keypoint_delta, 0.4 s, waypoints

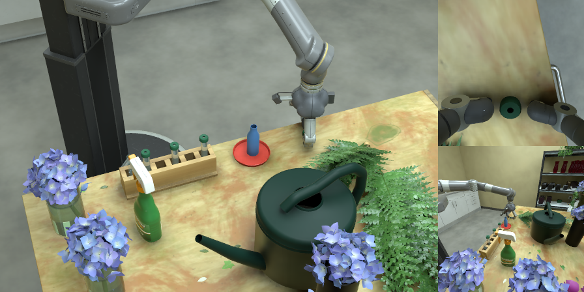R 240 1374 1403, 0 100 0, 0 0 100, 34, tips 0 -30 158, 30 122 159, 0 27 160, -30 124 157. Camera 1378, 0 71 70, 100 0 0

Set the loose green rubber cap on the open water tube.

R500504500500499510500499490t500505500i500502498m500495500r500500500
